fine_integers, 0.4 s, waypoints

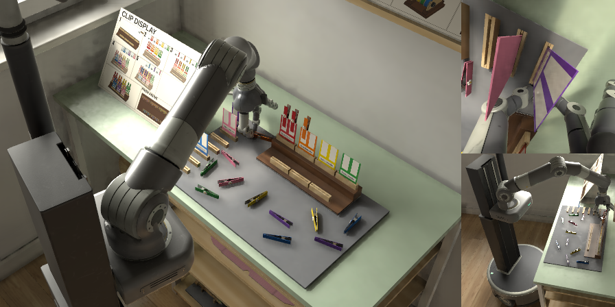R 626 370 34, 8 -10 -99, 85 53 1, 8, tips 0 -19 177, 30 124 158, 0 13 178, -30 124 158. Base. Camera -231 -852 1361, 38 61 -69, 84 -54 0
62615,37003,3353,14733,26381,-801,825,0,-1903,17662,3034,12386,15778,0,1251,17827,-3034,12403,15762,0,0,0

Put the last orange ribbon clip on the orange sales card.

62764,37030,4710,14699,26307,-795,0,0,-320,17024,3034,11075,16804,0,-721,16908,-3034,11054,16821,15,0,-2
